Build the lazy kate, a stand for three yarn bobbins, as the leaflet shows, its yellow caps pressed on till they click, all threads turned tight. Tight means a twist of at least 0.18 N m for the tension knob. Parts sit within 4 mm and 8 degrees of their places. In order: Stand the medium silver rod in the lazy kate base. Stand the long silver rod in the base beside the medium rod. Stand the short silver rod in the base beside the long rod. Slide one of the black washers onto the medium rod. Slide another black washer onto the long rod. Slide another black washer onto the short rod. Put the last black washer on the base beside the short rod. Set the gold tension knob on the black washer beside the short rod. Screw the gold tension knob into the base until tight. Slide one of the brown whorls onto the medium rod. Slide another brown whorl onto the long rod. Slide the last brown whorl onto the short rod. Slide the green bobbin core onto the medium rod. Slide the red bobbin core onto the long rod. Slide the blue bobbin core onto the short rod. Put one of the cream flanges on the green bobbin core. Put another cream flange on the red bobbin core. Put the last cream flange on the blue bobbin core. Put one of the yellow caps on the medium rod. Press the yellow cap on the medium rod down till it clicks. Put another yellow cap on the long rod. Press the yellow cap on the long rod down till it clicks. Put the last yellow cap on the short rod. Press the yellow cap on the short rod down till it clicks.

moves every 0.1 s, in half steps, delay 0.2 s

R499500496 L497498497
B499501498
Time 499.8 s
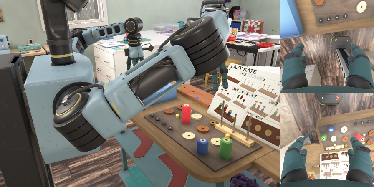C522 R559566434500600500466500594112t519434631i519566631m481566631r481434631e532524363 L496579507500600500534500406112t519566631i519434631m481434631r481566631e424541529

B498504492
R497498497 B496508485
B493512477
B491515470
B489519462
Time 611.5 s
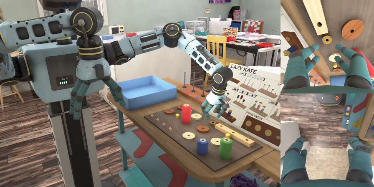C522 R472566391500600500585500553112t519434631i519566631m481566631r481434631e397523403 L586633499493596526403500475040t518528631i519472631m481471631r481528631e539539528

L497534503
L497546503
L497546503
L497532500
hold
hold
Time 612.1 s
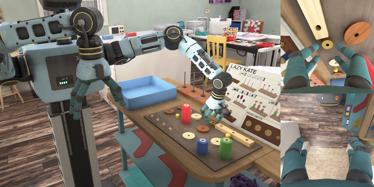C522 R472566391500600500585500553112t519434631i519566631m481566631r481434631e397523403 L586640499493596526403500475040t518528631i519472631m481471631r481528631e540543525

Lt500495500i500506500m500506500r500494500
Li500510500m500511500r500490500
Lt500495500i500505500m500505500r500495500
Lt500495500i500505500m500505500r500495500
Lt500495500i500503500m500503500r500497500
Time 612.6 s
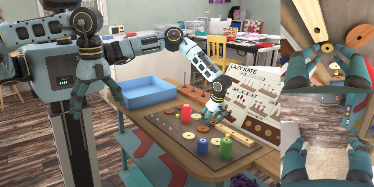C522 R472566391500600500585500553112t519434631i519566631m481566631r481434631e397523403 L586642499493596526403500475032t518525631i519476631m481476631r481524631e541544524

Lt500497499i500506499m500506499r500494499
Lt500494497i500512496m500511496r500490496
Lt500490496i500518493m500515494r500485494
Li500516494r500489496
Lt500489497i500517494m500508497r500492498
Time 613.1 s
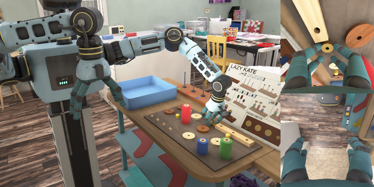C522 R472566391500600500585500553112t519434631i519566631m481566631r481434631e397523403 L586642499493596526403500475024t518521631i519480631m481485630r481516630e541544524

Lr500496499
Lr500497499
hold
Lt500491497i500516494m500502499r500498499
Lt500492498i500515495r500499500
Li500514495m500501500r500499500e500494483
Lr500499500e497480460
Lt500492498i500513496m500501500r500500499e494472446
Lt500493498m500499500r500501500e490470436
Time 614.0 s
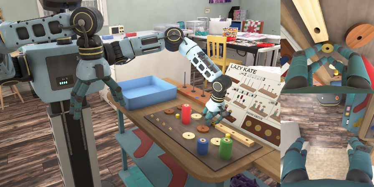C522 R472566391500600500585500553112t519434631i519566631m481566631r481434631e397523403 L586642499493596526403500475023t518520631i519481631m481493627r481507627e541544524

Li500512496e489476435
Lt500494498i500511496r500501500e487482436
Lt500493498i500512496
Li500513496m500501500r500499500
Lt500492497i500514495m500502499
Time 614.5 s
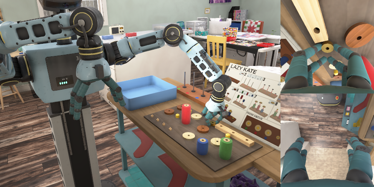C522 R472566391500600500585500553112t519434631i519566631m481566631r481434631e397523403 L586642499493596525403500475023t518520631i519481631m481492627r481508627e539537512

Lt500491497r500498499
hold
Li500515495m500502500
L497492503m500502499r500498499
L497472506e497486514
L496450516501504499500e496472541
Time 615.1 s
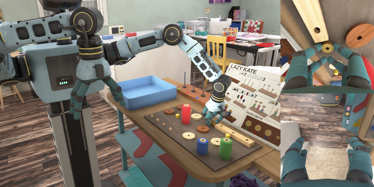C522 R472566391500600500585500553112t519434631i519566631m481566631r481434631e397523403 L586642499493596526403500475023t518520630i519481631m481493627r481508627e538537509

L492444551501516499500r500498500e493460572
L489450591500530500500e486454591
L483462622500540500500e477450593
L482470634500544500500e469452588
L480474639500544500500e466456579
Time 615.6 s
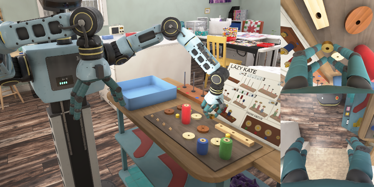C522 R472566391500600500585500553112t519434631i519566631m481566631r481434631e397523403 L586634507496596526401501483023t518520630i519481631m481493627r481507627e537530520

L482474640501540501500e463464574
L486474641501530501500t500492498i500514495m500501500r500500499e465472566
L494474641501520501500e467482561
L516476634503514500500t500493498
L538480623503512500500t500492498r500499500
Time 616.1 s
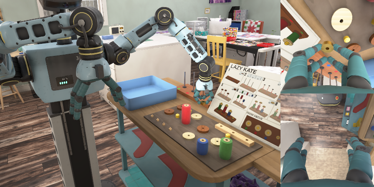C522 R472566391500600500585500553112t519434631i519566631m481566631r481434631e397523403 L583628536504597525401501513023t518520630i519481631m481493627r481507627e529520538

L557490593503522500500
L568498565503534500500
L571504540501544499500
L568506525501548499500t500493498i500513496m500499500r500500501
L565508517501550499500i500512496r500501500
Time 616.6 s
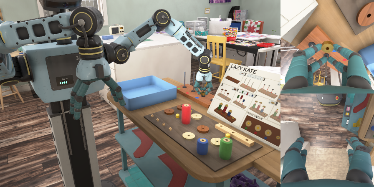C522 R472566391500600500585500553112t519434631i519566631m481566631r481434631e397523403 L592625559507597524404500528023t518520631i519481631m481493627r481508627e527525549

L559508514503548497500t500494498r500501500
L549506510501540496500i500511496m500499501r500501500
L538504507500530497500i500512496
L523500503500518497500t500492498i500514496m500501500r500498500
Lt500491498i500514495m500503499r500497499
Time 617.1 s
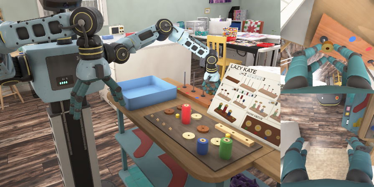C522 R472566391500600500585500553112t519434631i519566631m481566631r481434631e397523403 L606628562515597521419500559023t518520631i519481631m481492627r481509628e530536553

Lr500498499
Lt500492498i500513496m500501500r500500499
Lt500494498i500511496m500498500r500502500
Lt500495498i500509497m500496501r500504501
Lt500496499i500507498m500495502r500505502
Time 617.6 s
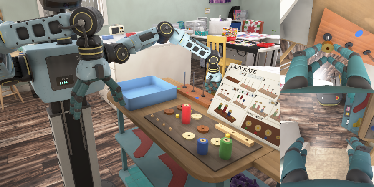C522 R472566391500600500585500553112t519434631i519566631m481566631r481434631e397523403 L609628563517597520424500565023t518520631i519481631m481493628r481508627e531539554

Lt500494499i500509497m500498501r500502501
Lt500491497i500514495m500504498r500496498
Lt500490497i500515494m500507497r500493497
Lt500491497i500514495m500505498r500495498
Lt500492498m500502500r500499500
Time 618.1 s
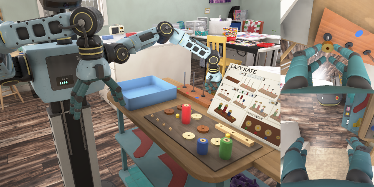C522 R472566391500600500585500553112t519434631i519566631m481566631r481434631e397523403 L609628563517597520424500565023t518520631i519481631m481491628r481509628e531539554

Lt500493498i500513496m500499500
Li500512496m500499500r500501501
Lt500494498i500510496m500498500r500502501
L496502501500502500500i500510497m500498501r500502501
L496506501
L496510499t500493498i500512496m500501500r500499500
L496512499t500492498i500514495m500503499r500498499
L496512499
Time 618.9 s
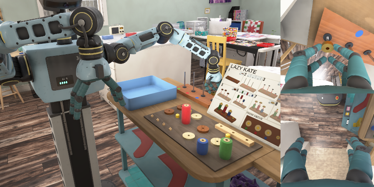C522 R472566391500600500585500553112t519434631i519566631m481566631r481434631e397523403 L609629563517597519424500565023t518520631i519481631m481491628r481509628e531539554

L494512500i500513495m500501499
L496512501
L496512501t500494498i500511496m500499500r500501500
L497512500
L497512500
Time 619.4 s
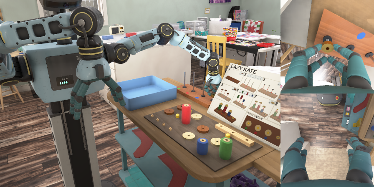C522 R472566391500600500585500553112t519434631i519566631m481566631r481434631e397523403 L609632562517597519424500566023t518520631i519481631m481493627r481508627e532541554

L497512500t500492498i500513496m500501500r500498500
L496512501t500490497i500515495m500503499r500496499
Li500516494
Lt500491497i500515494r500498499
L497496500t500493498i500514495m500501500r500500499
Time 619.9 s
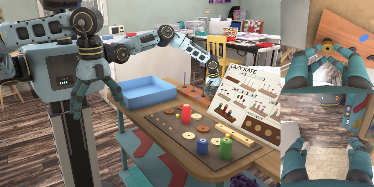C522 R472566391500600500585500553112t519434631i519566631m481566631r481434631e397523403 L609635562517597519424500566023t518520631i519481631m481493627r481508627e532544554

Li500513495m500500501r500501500
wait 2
Lm500500499
hold
Lt500495499i500509497
Lt500499499i500503499m500500501
Lt500501500i500499500m500499501r500501500
Lt500503500i500497500m500497501r500504500
Lt500505500i500495500m500493501r500507501
Lt500509500i500491500m500484502r500515503
Lt500504500i500494500m500484502r500514503
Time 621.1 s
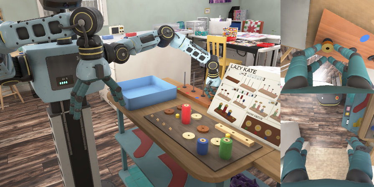C522 R472566391500600500585500553112t519434631i519566631m481566631r481434631e397523403 L609635562517597519424500566027t518522631i519479631m481492628r481509627e532544554

Lm500488502r500512502
Lm500493501r500507501
hold
Lm500498500
hold
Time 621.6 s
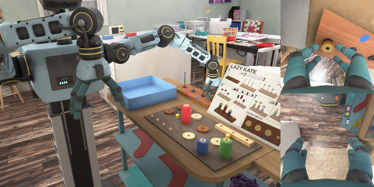C522 R472566391500600500585500553112t519434631i519566631m481566631r481434631e397523403 L609635562517597519424500566040t518528631i519472631m481474631r481526630e532544554

Lm500499500
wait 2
L496484499499498501500
L494470497496496504500
L493470496492492508500
L492482494486490511500t500495500i500505500m500504500r500496500
L490494493483488514500
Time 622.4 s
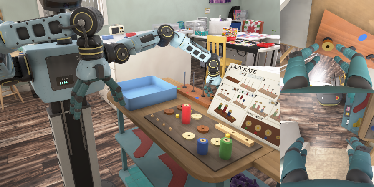C522 R472566391500600500585500553112t519434631i519566631m481566631r481434631e397523403 L609633562515597518423500564040t518528631i519472631m481472631r481527631e532543554

L490498493482486513500t500495500i500505500m500504500
L489498492482486513500t501500500i500501500m500501500r500500501
L489500494482486513500t500497499i500506499m500506499r500495499
L489506494484486510500t500498500i500502500m500503500r500497500
L492514494487484507500t500497499i500504499m500504499r500496499
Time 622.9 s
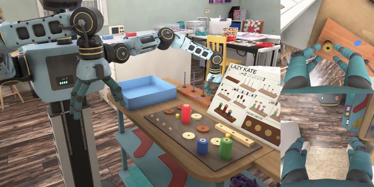C522 R472566391500600500585500553112t519434631i519566631m481566631r481434631e397523403 L607631560505600507418500557030t519523631i519477631m481476631r481524631e533547554

L494522497493484504500t500501501i500499501m500499501r500501501
L494528500496486501500t500498500i500505499m500504499r500496499
Lt500501501i500499501m500499501r500501501
L494510500t500500501
Lr500501501
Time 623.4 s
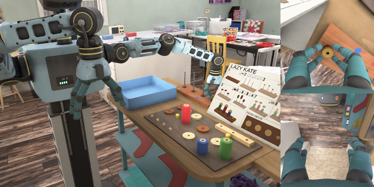C522 R472566391500600500585500553112t519434631i519566631m481566631r481434631e397523403 L606636559500600500412500547023t518521631i519481631m481481630r481520630e534555553

Lt500494500i500505500m500504500r500495500
L496498501m500505500
Lt500493500i500506500m500505500r500495500
Lt500494500i500505500m500505500r500495500
Lt500494500i500505500m500505500r500495500
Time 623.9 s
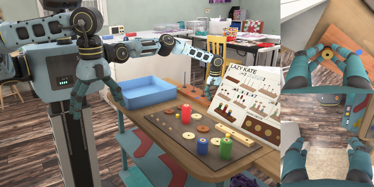C522 R472566391500600500585500553112t519434631i519566631m481566631r481434631e397523403 L606637559500600500412500547016t518516631i519484631m481483631r481517631e534555553

Lt500494500i500505500m500505500r500495500
Lt500494500i500505500m500505500r500495500
Lt500494499i500505500m500505500r500495500
Li500506500m500505500r500494500
Lt500497499m500506499r500494499
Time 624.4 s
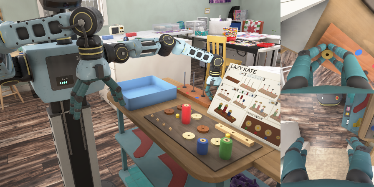C522 R472566391500600500585500553112t519434631i519566631m481566631r481434631e397523403 L606637559500600500412500547001t519508632i519491631m481489631r481511631e534555553

Lt500496498i500504498m500504498r500495498
Lt500492497i500509496m500509496r500490496
Lt500489495i500514493m500514493r500486493
Li500515493r500486493
hold
hold
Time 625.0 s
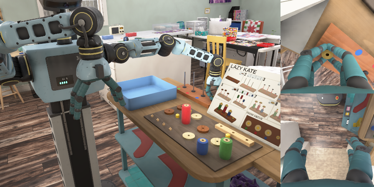C522 R472566391500600500585500553112t519434631i519566631m481566631r481434631e397523403 L606637559500600500412500547000t520503630i519495631m481493631r481507631e534556553

Li500512494
hold
L494494500
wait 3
L496494499500546500500
L496496499500592500500
L496498499500626500500
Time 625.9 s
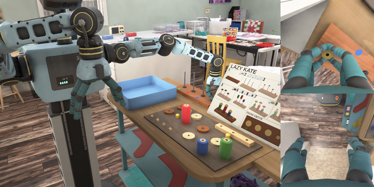C522 R472566391500600500585500553112t519434631i519566631m481566631r481434631e397523403 L606637559500600500412500547000t520502630i519495631m481493630r481507631e534555553

L496498499500636500500
L496498499500640500500
L496498499500640500500
L494498500500640500500
L494498500500634500500
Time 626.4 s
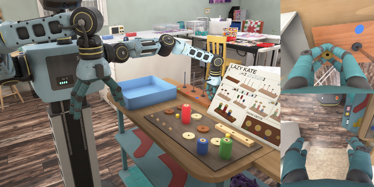C522 R472566391500600500585500553112t519434631i519566631m481566631r481434631e397523403 L606636559500600500475500597000t520502630i519496631m481494630r481507631e534556553

L496498499500594500500
L496498499499550499500
hold
hold
hold
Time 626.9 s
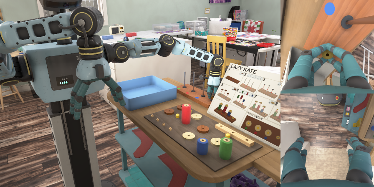C522 R472566391500600500585500553112t519434631i519566631m481566631r481434631e397523403 L606637559500600500554500584000t520502630i519496631m481495630r481507631e534556554

hold
Lt499495498i500509495m500509496r500489495
Lt499503499i500501497m500501498r500497497
Lt499511501i500491500m500492501r500506500
Lt499513501i500488501m500489501r500509500
Lt499512501i500488501m500489501r500509500
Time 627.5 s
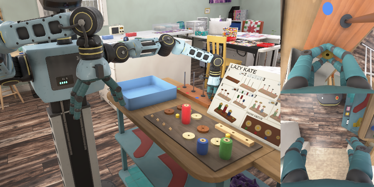C522 R472566391500600500585500553112t519434631i519566631m481566631r481434631e397523403 L606637559500600500556500583000t520503630i519495630m481494630r481508631e534556554

L496496501t499509501i500491501
Li500497500m500498500r500502500
Lt499501500i500501500
L496498501501474499500t500498499
L496498501501430499500t500497499i500501500
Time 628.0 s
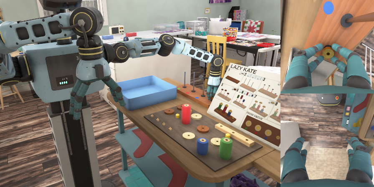C522 R472566391500600500585500553112t519434631i519566631m481566631r481434631e397523403 L606636559500600499556501583022t519520631i519482631m481483631r481517631e534555554

L497498500500390500500t500498500
L497498500500370500500
L497498500500362500500
L497498503500360500500
L496496501500360500500
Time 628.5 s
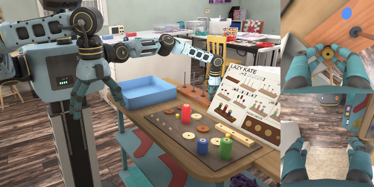C522 R472566391500600500585500553112t519434631i519566631m481566631r481434631e397523403 L606637559500600500506500600018t518517631i519483631m481483631r481517631e534555554

L494496503500360500500
L494498503500384500500
L496498501499430499500
L496498501499470499500
hold
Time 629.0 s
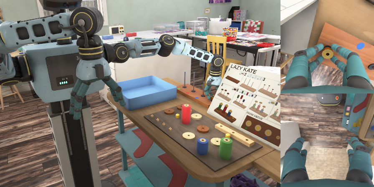C522 R472566391500600500585500553112t519434631i519566631m481566631r481434631e397523403 L606636559500600501418499558017t518517631i519483631m481483631r481517631e534556553

Lt500495500i500505500m500504500r500496500
hold
Lt500495500i500505500m500504500r500496500
Lt500495500i500505500m500504500r500496500
Lt500495500i500505500m500504500r500496500
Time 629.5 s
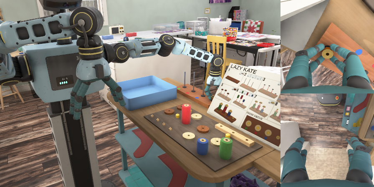C522 R472566391500600500585500553112t519434631i519566631m481566631r481434631e397523403 L606636559500600500411500546011t518513631i519486631m481486631r481514631e534556553

Lt500494500i500505500m500504500r500496500
Lt500494500i500505500m500504500r500495500
Li500505500m500505500r500495500
Lt500496499m500505500r500494500
Lt500495498i500505498m500504499r500496499
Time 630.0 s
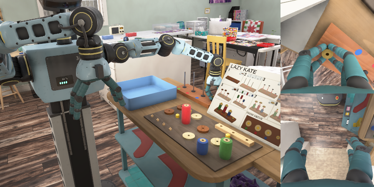C522 R472566391500600500585500553112t519434631i519566631m481566631r481434631e397523403 L606636559500600500412500547000t519508632i519492632m481491631r481510632e534556553

Lt500491496i500511495m500509496r500491496
Lt500489495i500514493m500512494r500487494
L497498500500524500500i500514493
L496498499500568500500t499492496i500512495m500509496r500490495
L496498499500610500500t499492496
L496498499500632500500
L496498499500638500500t499492497i500513494m500509496r500489495
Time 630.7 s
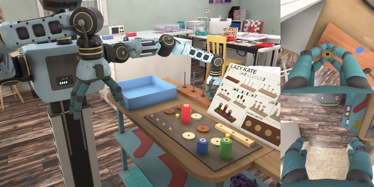C522 R472566391500600500585500553112t519434631i519566631m481566631r481434631e397523403 L606637559500600500419500559000t520505631i519494632m481495630r481506631e534556553

L496498499500640500500t499491496i500514493m500510495r500488494
L496498499500640500500m500511495r500487494
L493498499500640500500m500510495
L494496500499616499500t499493497i500512494m500508496r500489495
L494496500499572499500t499501499i500503497m500500499r500498498
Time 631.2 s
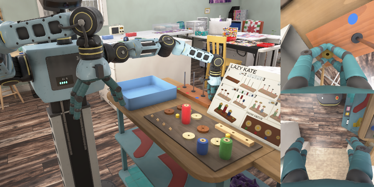C522 R472566391500600500585500553112t519434631i519566631m481566631r481434631e397523403 L606637559499600500507500600000t520504631i519494631m481496630r481506631e534556553

Lt499509500i500493499m500491501r500507500
Lt499512500i500490500m500488501r500510500
L496496499t499512500i500489500m500487501r500510500
Lt499508500i500492500r500507500
Lt500503500i500497500m500497500r500502500
